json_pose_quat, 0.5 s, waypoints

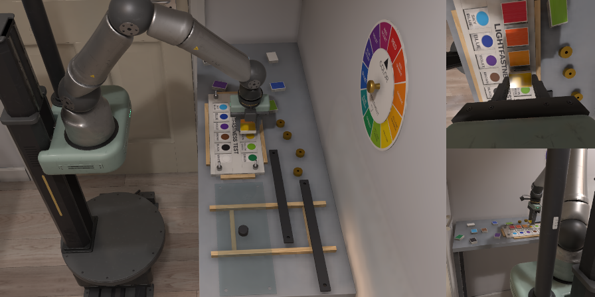R 519 -28 53, 0 10 -99, 100 0 0, 47. Base. Camera 406 -1027 1103, 3 66 -75, 100 -4 0
{"arm": {"position": [0.519, -0.028, 0.053], "rotation": [0.037, -0.706, -0.706, -0.036], "gripper": 0.047}, "base": [0.000, 0.000, 0.000]}

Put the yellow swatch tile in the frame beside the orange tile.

{"arm": {"position": [0.520, -0.029, 0.037], "rotation": [0.035, -0.705, -0.707, -0.036], "gripper": 0.037}}
